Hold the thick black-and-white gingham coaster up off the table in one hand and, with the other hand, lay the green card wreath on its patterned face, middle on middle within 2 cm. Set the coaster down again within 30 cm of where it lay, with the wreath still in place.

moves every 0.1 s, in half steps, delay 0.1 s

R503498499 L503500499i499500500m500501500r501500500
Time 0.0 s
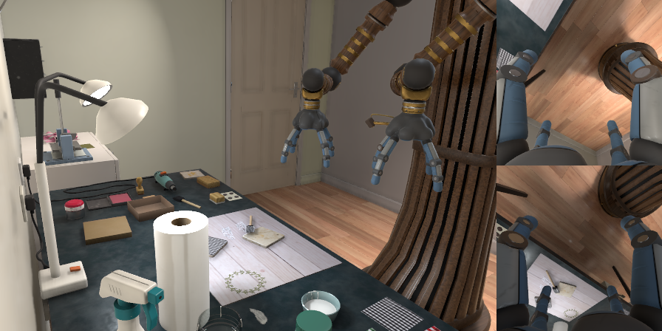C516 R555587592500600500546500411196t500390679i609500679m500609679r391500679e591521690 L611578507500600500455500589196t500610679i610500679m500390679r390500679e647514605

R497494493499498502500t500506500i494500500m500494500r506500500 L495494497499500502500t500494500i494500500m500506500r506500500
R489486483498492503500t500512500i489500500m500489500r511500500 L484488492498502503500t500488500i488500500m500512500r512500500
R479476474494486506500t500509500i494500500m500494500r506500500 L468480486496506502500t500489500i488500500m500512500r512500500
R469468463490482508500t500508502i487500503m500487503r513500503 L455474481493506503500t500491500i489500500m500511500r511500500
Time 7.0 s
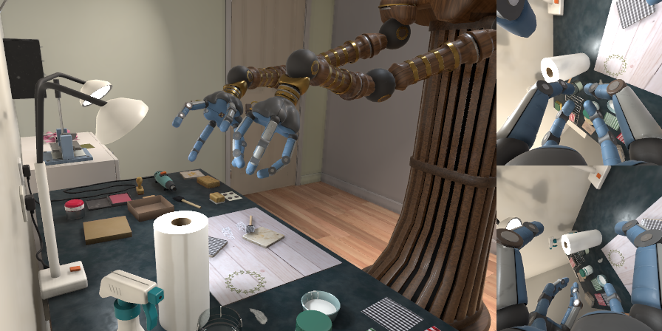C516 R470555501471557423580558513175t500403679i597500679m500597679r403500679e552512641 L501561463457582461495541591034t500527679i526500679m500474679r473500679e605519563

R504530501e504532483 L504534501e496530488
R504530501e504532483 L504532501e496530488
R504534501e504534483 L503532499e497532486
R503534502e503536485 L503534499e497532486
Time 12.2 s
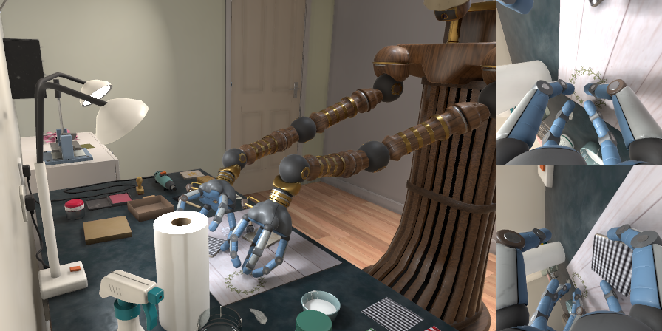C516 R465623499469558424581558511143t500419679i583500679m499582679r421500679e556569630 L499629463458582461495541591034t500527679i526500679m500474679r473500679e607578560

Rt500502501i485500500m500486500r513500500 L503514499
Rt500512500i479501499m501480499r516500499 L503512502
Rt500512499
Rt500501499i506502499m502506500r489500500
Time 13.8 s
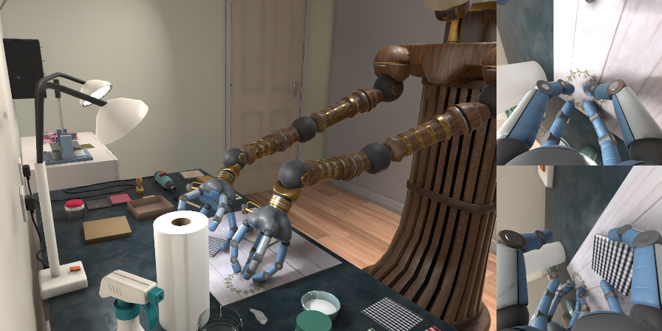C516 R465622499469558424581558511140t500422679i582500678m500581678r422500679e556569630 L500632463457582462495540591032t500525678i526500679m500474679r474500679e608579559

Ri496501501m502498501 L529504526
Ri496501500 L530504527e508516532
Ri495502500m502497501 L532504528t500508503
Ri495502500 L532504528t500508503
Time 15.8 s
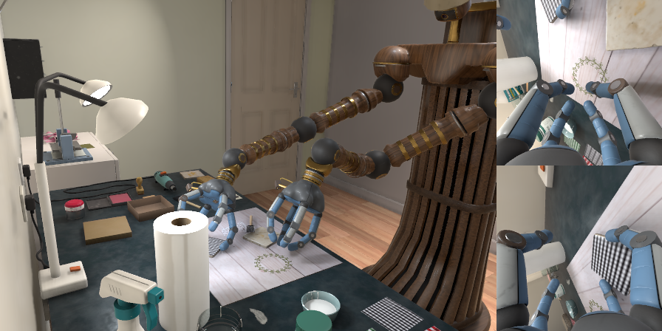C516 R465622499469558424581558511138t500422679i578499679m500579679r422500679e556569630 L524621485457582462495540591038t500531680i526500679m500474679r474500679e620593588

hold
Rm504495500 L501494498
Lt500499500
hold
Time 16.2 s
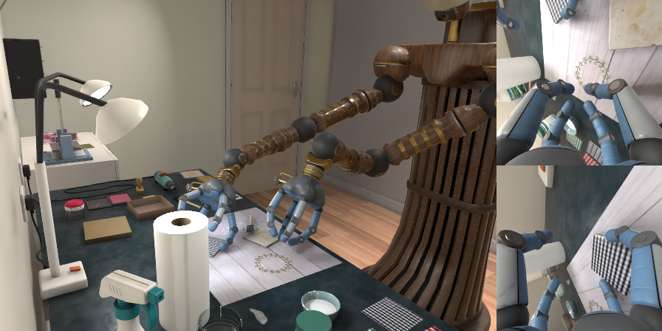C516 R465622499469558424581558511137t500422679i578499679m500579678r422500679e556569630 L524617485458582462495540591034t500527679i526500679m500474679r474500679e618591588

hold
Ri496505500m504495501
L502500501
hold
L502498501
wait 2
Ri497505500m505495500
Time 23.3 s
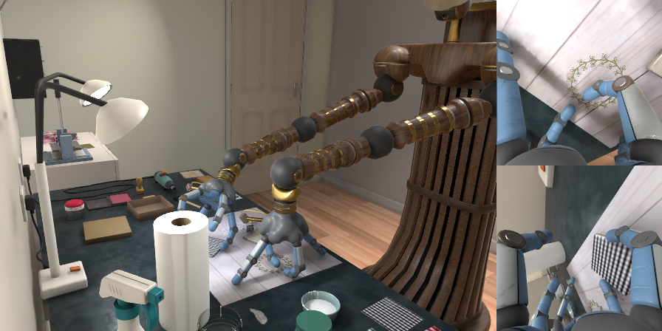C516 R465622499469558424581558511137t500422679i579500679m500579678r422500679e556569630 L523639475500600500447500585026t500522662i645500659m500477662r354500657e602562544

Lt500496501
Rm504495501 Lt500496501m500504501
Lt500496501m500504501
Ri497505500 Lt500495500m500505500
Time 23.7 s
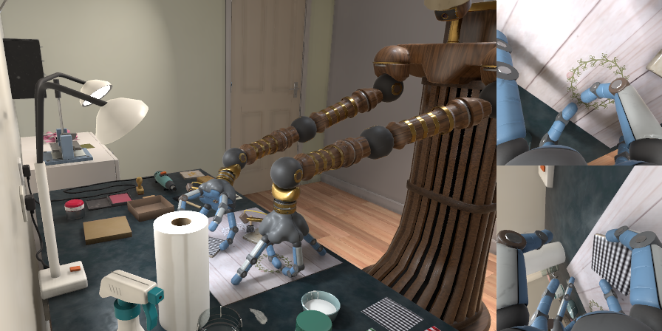C516 R465622499469558424581558511137t500422679i578500679m500579678r422500679e556569630 L523639475500600500447500585016t500517663i646500658m500482662r354500657e602562544

Lt500495500m500505500
Lt500498498m500503497r501500501
Ri497505499 Lt500497496i496500503m500506495r506500505
Li492500507r507500506
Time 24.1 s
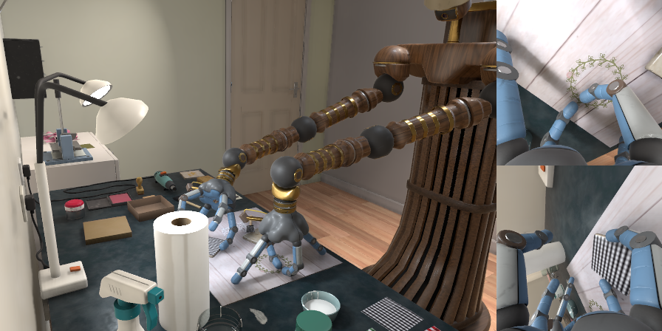C516 R465622499469558424581558511137t500422679i578500679m500578679r422500679e556569630 L523638475500600500447500585012t500515664i646500658m500483664r354500657e602561544

Li491500508r508500506
Lt500497498i494500505m500505497r508500506
Rm504496500 Li494500504r508500506
Ri497505500
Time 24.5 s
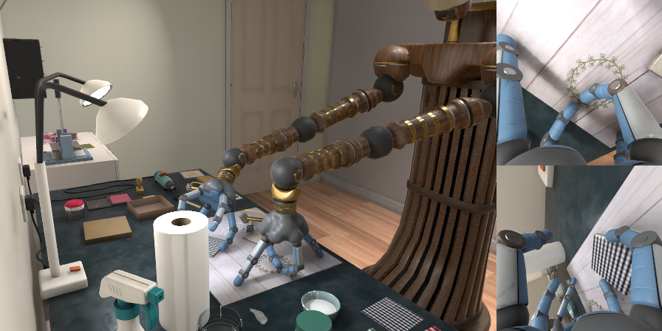C516 R465622499469558424581558511137t500422679i579500679m500578679r422500679e556569630 L523638475500600500447500585013t500515663i638500664m500483663r362500664e602562544

Lr508500506
Li492500506
hold
hold
L504498501i495500504r508500506
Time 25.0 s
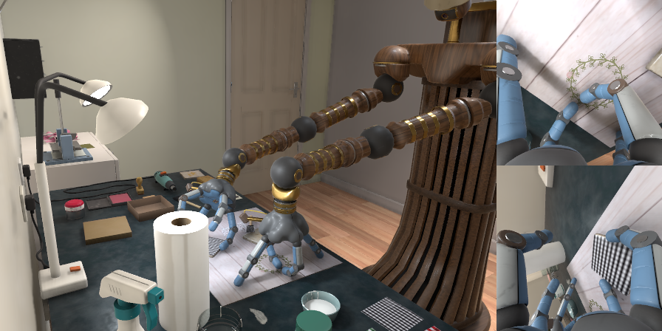C516 R465622499469558424581558511137t500422679i579500679m500578679r422500679e556569630 L523638475500600500447500585013t500515663i637500665m500483663r363500665e602562544

L504492501
L504486501
Ri497505501 L503480499r502500502
L502470501
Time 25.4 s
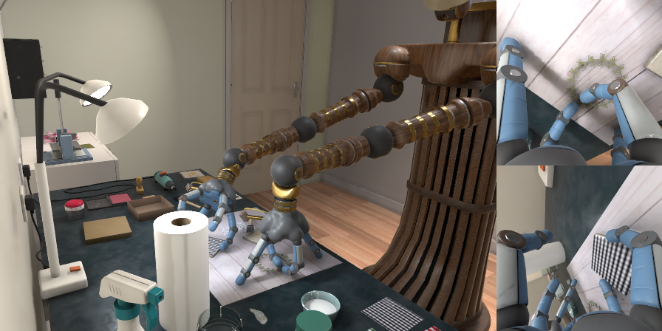C516 R465622499469558424581558511137t500422679i578500679m500578679r422500679e556569630 L523637475500600500447500585013t500515663i632500669m500483663r369500669e602561544

L503458502
L503452502
Ri497505500 L502450501
L503456499
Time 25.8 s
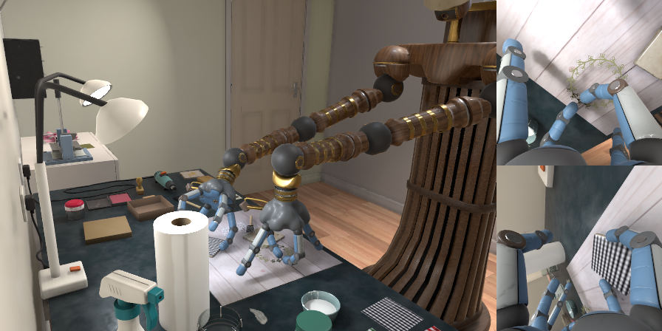C516 R465622499469558424581558512137t500422679i579500679m500578679r422500679e556569630 L523630475500600500447500585013t500515663i631500670m500483663r370500670e601558546

L503466499
L504480501
hold
hold
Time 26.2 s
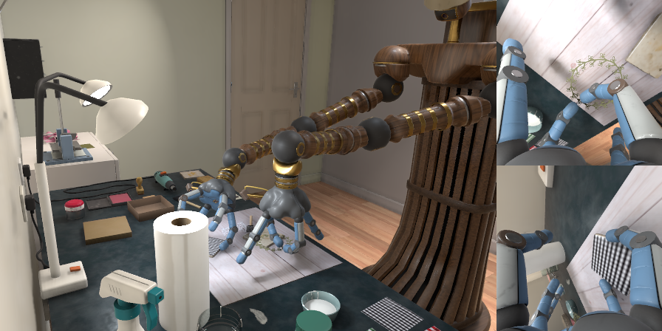C516 R465622499469558424581558511137t500422679i578500679m500578679r422500679e556569630 L523622475500600500447500585013t500515663i631500670m500483663r370500670e600555547

R507498500i497505499 L504498501
R519498493 L514490493e498490489
R531500485m504497500 L525480483
R544500476500498500500 L539470473
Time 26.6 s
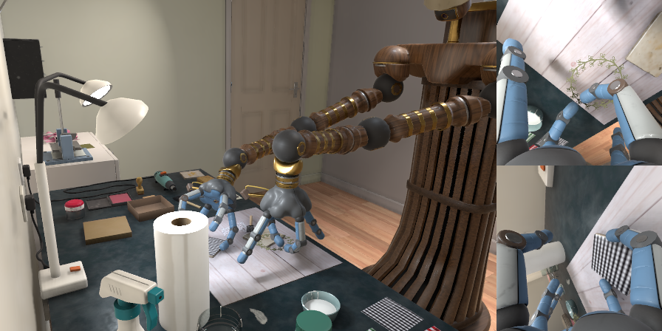C516 R466622498469558424581558511137t500422679i579500679m501578679r422500679e556569631 L524621474500600500447500585013t500515663i631500670m500483663r370500670e600555547

R550500471m503497500 L549464465
R555500467498498499500 L555462459500502500500
R555500467498496499500m503498500e507504486 L560464456501504498500
R554500468 L565474452501508498500
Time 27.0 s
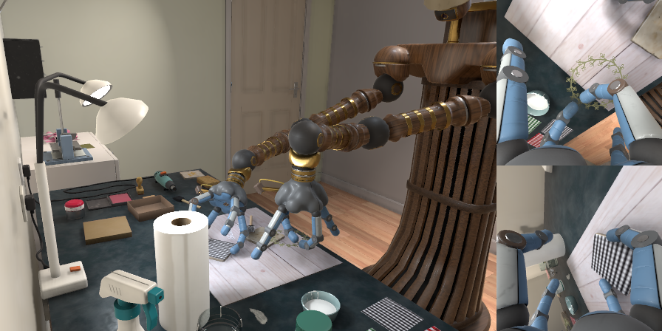C516 R475622492470558424580558512137t500422679i579500678m500578679r422500679e556571631 L534613467499600500448500585013t500515663i631500670m500483663r370500670e600555548

R554500468i495506501 L569484449501512498500e506504473
R557502468498496499500 L572492449501514498500e507506471
R557502468 L572494449500514500500
R556502469m503499500 L573494447498514499500
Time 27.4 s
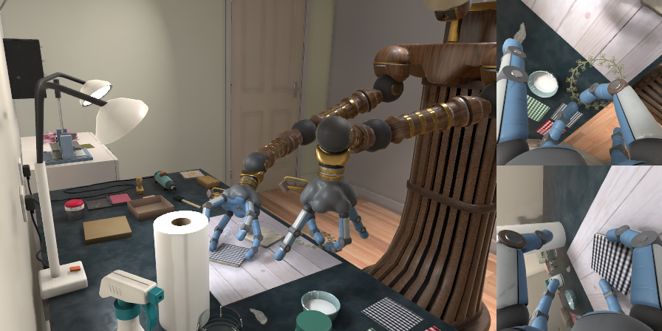C516 R486622485471558423580558514136t500422679i579499679m500578679r422500679e557572630 L548609456500600501456499590013t500515663i631500670m500483663r370500670e601557545

R559502472498498499500 L570494448499516497500
R560502477498496499500 L565494452501514498500
R561502483499496497500m503499500 L556494458500512500500e505492470
R564502489499496497500 L544494469500510500500e498476484
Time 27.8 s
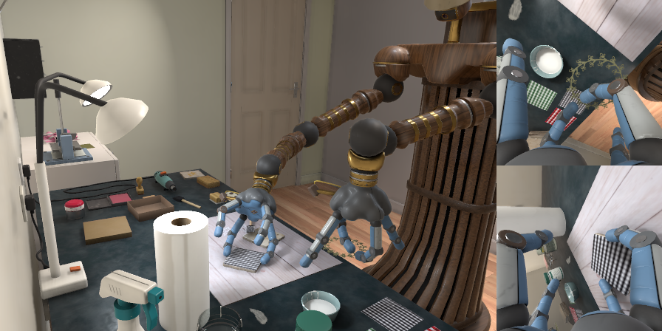C516 R497622479473557423580559515137t500422679i578499679m500578679r422500679e558574630 L563608444500600501466499594013t500515663i631500670m500483663r370500670e603560538

R564502494i496507500 L529494481498506499500e499484487
R563502495500496500500m503499500 L514496493498502499500e502498489
R563502495 Le501498491
R562502500498496499500m504500500
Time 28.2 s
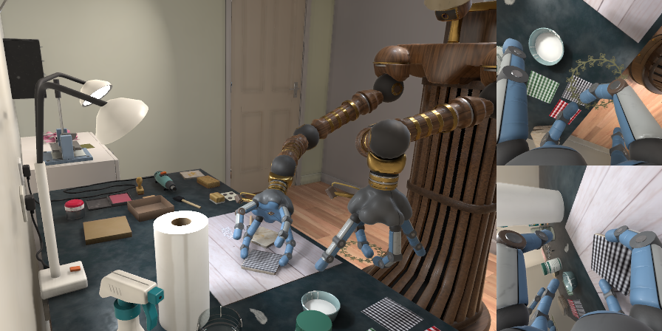C516 R510623477474558423579558518137t500422679i578500679m500578679r422500679e559577632 L570608439499600500471499596013t500515663i631500670m500483663r370500670e603557536

R562502507499496497500
R560502518499494497500i497507500 L502498501
R556502524
R551502531498494499500
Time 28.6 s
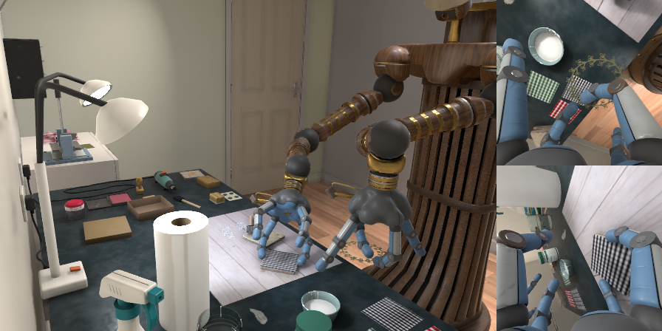C516 R521623478476558422579558519137t500422679i578500679m499578679r422500679e560582636 L570608439500600500471500596013t500515663i631500670m500483663r370500670e602557536

R551502536499494497500
R548502541501494498500i498506499m505499500
R548502541501494498500
R545502541500494500500e500514540
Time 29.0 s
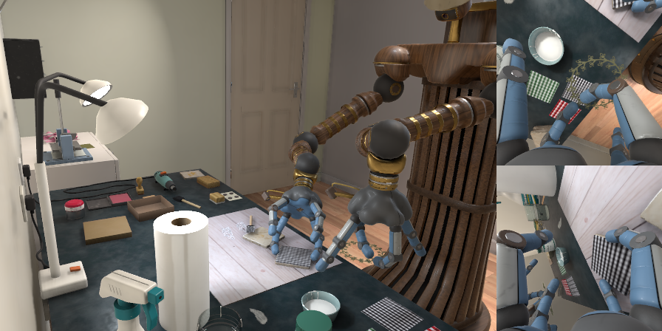C516 R533622486480558421578558522138t500422679i578500679m499579679r422500679e561588645 L570608439500600500471500596013t500515663i631500670m500483663r370500670e602557536

R544502543500494500500i498506500
R544502543499494497500
R544502543501494498500
R544502543501494498500i498505500
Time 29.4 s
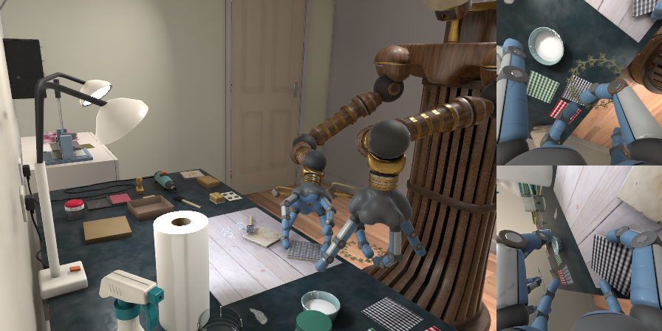C516 R542622495483557420577558525138t500422679i578501679m500579679r422500679e562592655 L570608439500600500471500596013t500515663i631500670m500483663r370500670e602557536

R543502540501494498500m505498501
R536502533
R525502524501496498500
R516502513
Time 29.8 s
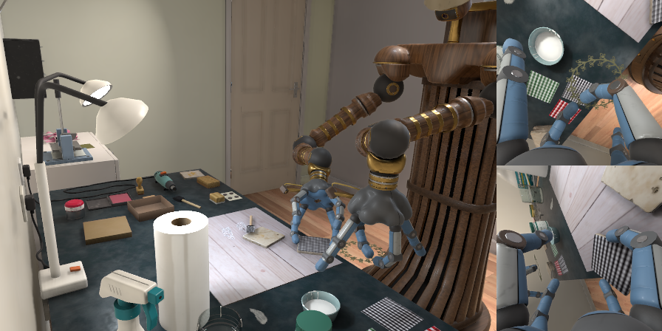C516 R550622503485558420576558528137t500422679i578501679m500579679r422500679e563596663 L570608439500600500471500596013t500515663i631500670m500483663r370500670e603557536

hold
Rm505499499
R503502502
Ri498505501
hold
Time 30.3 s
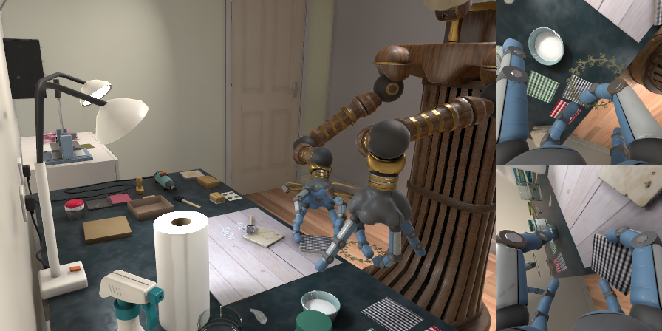C516 R552622505487558420576558529137t500422679i578500679m500578679r422500679e563596665 L570608439500600500471500596013t500515663i631500670m500483663r370500670e602557536

L501498503
Ri498505500
hold
Rm506499500
Ri499505500 L503496502
hold
